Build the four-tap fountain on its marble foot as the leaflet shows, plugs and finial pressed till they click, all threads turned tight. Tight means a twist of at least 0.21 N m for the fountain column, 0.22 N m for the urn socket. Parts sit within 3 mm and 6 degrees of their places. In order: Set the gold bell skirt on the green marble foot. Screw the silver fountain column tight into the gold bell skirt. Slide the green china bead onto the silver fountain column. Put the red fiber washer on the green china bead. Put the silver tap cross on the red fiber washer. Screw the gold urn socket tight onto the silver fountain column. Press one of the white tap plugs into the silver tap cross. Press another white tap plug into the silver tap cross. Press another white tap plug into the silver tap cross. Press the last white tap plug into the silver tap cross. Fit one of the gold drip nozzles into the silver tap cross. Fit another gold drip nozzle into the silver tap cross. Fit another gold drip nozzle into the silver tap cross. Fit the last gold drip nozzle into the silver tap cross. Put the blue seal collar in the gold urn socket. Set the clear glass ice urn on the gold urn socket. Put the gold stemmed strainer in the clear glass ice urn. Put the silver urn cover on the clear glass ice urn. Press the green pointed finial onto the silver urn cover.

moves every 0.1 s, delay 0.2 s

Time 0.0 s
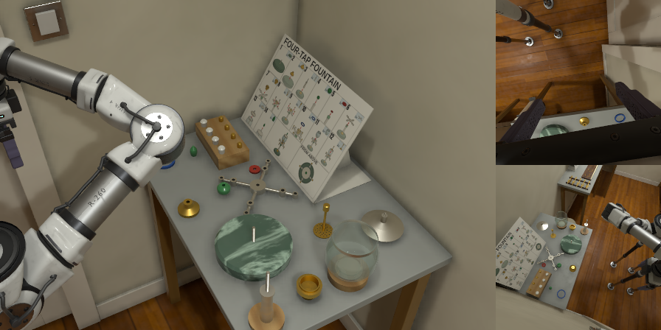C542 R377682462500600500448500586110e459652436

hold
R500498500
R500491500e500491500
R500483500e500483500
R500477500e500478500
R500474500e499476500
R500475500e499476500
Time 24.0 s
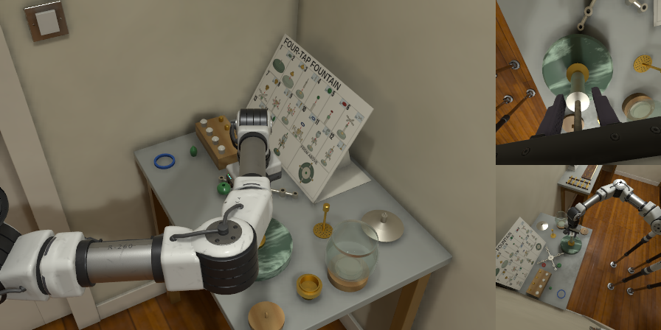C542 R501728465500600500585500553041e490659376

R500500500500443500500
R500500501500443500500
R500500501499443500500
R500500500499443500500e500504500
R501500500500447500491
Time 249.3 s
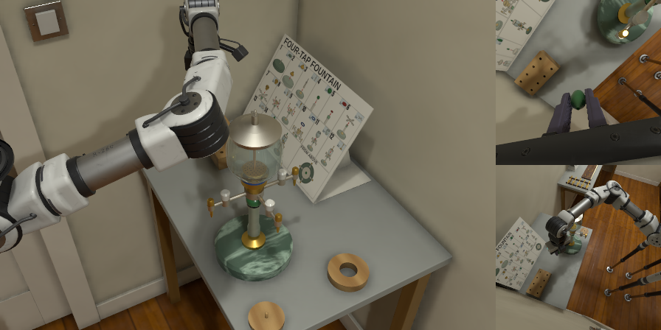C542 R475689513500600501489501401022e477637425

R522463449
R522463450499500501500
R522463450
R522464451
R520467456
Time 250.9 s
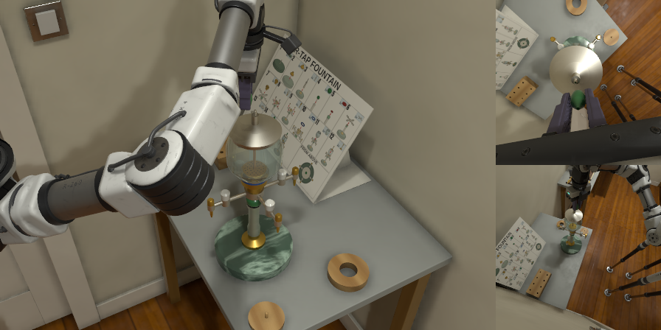C542 R496656465500600500489500401022e473623382

R504508500
R500505500
hold
hold
hold
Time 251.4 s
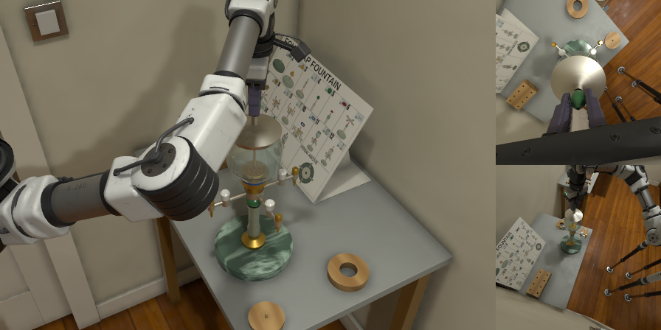C542 R501660465500600500489500401022e474626382

R500503500
R500505500
R500506500
R500506500
R500507500
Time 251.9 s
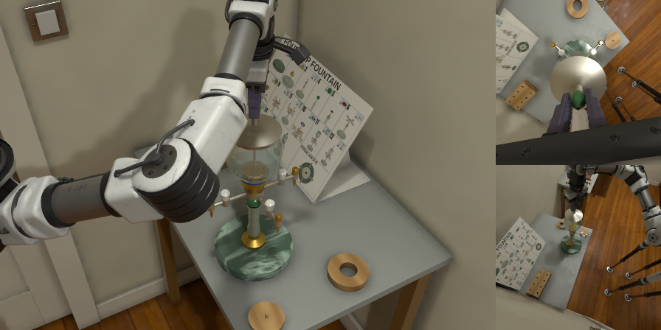C542 R501661464500600500489500401022e474627382

R500508500
R501509500
hold
hold
R501503500
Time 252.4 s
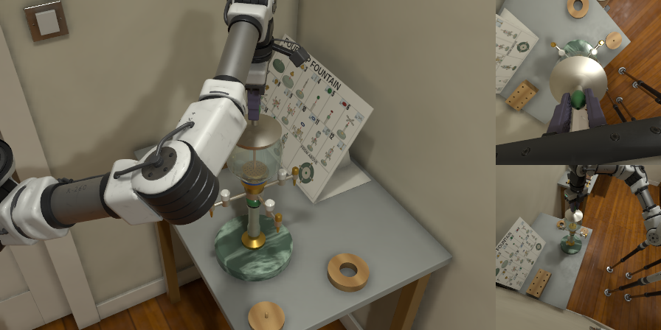C542 R501662464500600500489500401022e475627381

R501500500
R500499500
hold
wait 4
R501499500
hold
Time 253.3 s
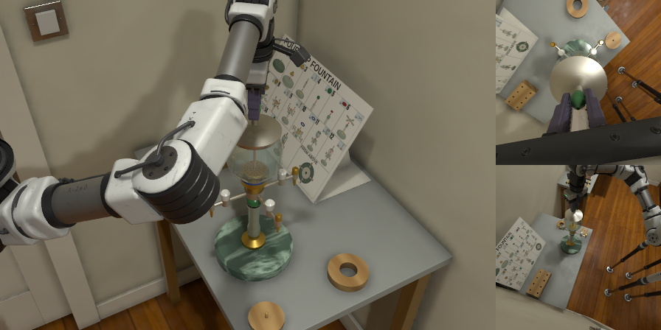C542 R501662464500600500489500401022e475627381

hold
R500499500
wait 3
R500500500500500500513
hold
hold
R500500500
hold
hold
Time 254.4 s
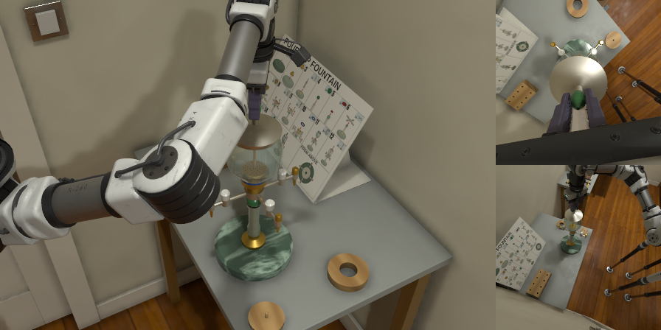C542 R501662465500600500489500401027e475627382

R500498500
R500488500
R499478499
R494473496
R487475492500500500525
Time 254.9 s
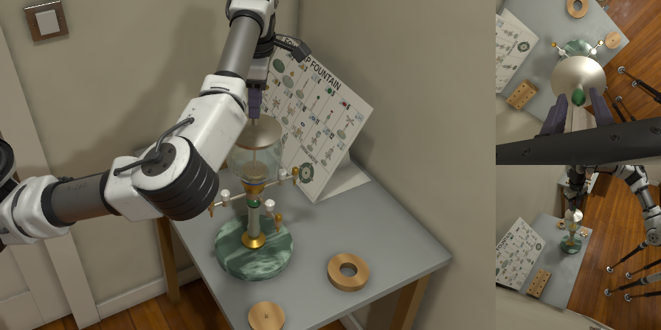C542 R501658465500600500489500401035e474626382

R472481483
R459488475
R452491471e485496465
R450492470500500500500e484498465
R450494470e483498467
